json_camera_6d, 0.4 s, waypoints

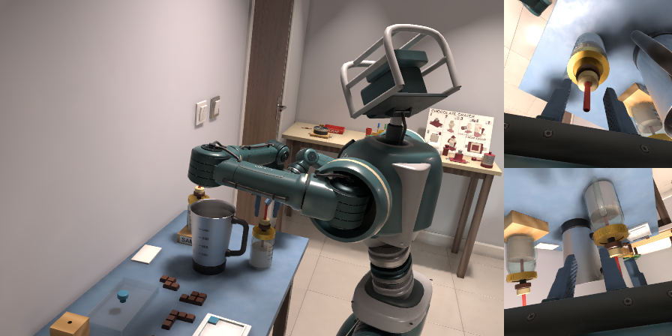R 69 117 1441, -58 74 -35, 73 27 -63, 32. L 43 136 1344, -12 87 48, -99 -7 -11, 45. Base. Camera 745, 10 -94 -33
{"right": {"position": [0.069, 0.117, 1.441], "rotation": [0.371, 0.619, 0.692, 0.727, 0.270, -0.632], "gripper": 0.032}, "left": {"position": [0.043, 0.136, 1.344], "rotation": [0.058, 0.490, -0.870, -0.991, -0.075, -0.108], "gripper": 0.045}, "base": [0.000, 0.000, 0.000]}

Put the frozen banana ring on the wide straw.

{"right": {"position": [0.070, 0.118, 1.441], "rotation": [0.371, 0.619, 0.692, 0.727, 0.270, -0.632], "gripper": 0.032}, "left": {"position": [0.027, 0.080, 1.295], "rotation": [0.057, 0.491, -0.869, -0.991, -0.076, -0.108], "gripper": 0.045}, "base": [0.000, 0.000, 0.000]}
